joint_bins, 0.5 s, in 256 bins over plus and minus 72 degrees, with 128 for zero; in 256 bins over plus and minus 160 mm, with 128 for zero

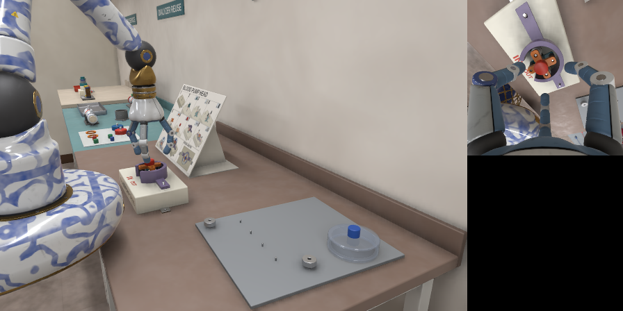R joints -79 27 -47 125 31 40 67, 345 228 126, 0 1 -100, 56 -83 0, 72, tips 0 -44 147, 38 22 147, -38 22 147. Torso joints 575. Base. Camera 135 -679 411, 43 85 -31, 89 -46 -2

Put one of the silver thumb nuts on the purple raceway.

148 122 136 135 120 121 83 68 128 137 128 120 124 127 136 124 127 128 128 128 128
